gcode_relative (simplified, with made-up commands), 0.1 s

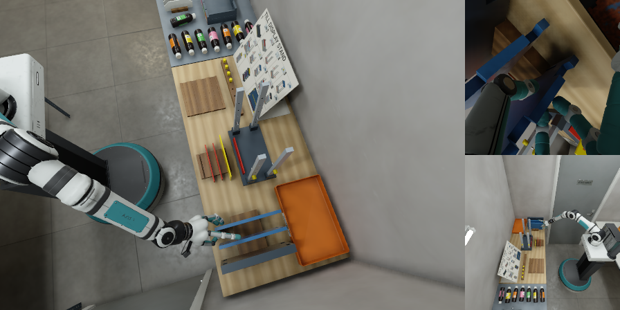R 651 -520 86, 69 -12 -71, 18 98 0, 27, tips 0 -21 147, 112 -37 129, 13 17 147, -13 17 146, -113 -37 129. Base. Camera 677 -525 1026, 11 29 -95, 96 -26 3

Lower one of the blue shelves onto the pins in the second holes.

G91 G1 X1.1 Y0.1 Z-1.1 A0.0 B0.0 C0.0 S17.5
M100 (thumb) 0.0 1.4 0.0
M100 (ring) 0.4 -0.9 0.1
